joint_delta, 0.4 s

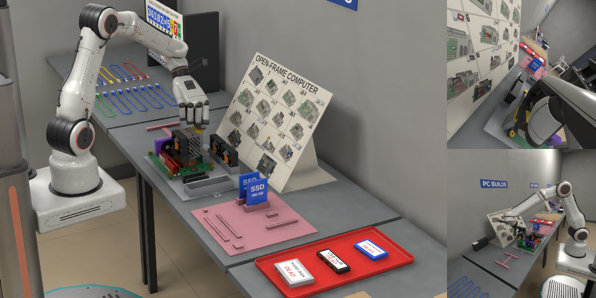R joints -22 21 102 -63 97 102, 553 60 896, -1 -3 -100, -11 -99 3, 0, tips 26 58 151, 27 76 152, 9 61 94, -14 58 84, -30 58 76. Torso joints 434. Base. Camera -630 -1909 1888, 50 76 -42, 84 -55 0

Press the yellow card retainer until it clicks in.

R500499501500500500507t499487504i498511505m499500510r500499509l501498509 B500500500
